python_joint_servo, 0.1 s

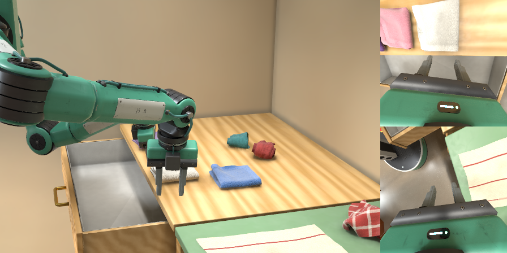R joints 74 79 -91 111 90 -71 -49, 470 -432 320, -2 17 -99, 98 -18 -5, 40. L joints 17 -9 -32 99 -18 -115 11, 519 37 231, 18 24 -95, -22 -93 -28, 57. Torso joints 749. Base. Camera 203 -1596 846, 25 92 -30, 97 -26 0
right.servo_j([1.296, 1.387, -1.595, 1.935, 1.571, -1.242, -0.858])
right.gripper.move(0.040)
left.servo_j([0.289, -0.154, -0.565, 1.727, -0.307, -2.009, 0.195])
left.gripper.move(0.057)
torso.move(0.749)
base.move(0.000, 0.000, 0.000)

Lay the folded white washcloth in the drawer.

right.servo_j([1.296, 1.385, -1.596, 1.932, 1.571, -1.242, -0.858])
left.servo_j([0.328, -0.154, -0.558, 1.672, -0.266, -2.008, 0.242])
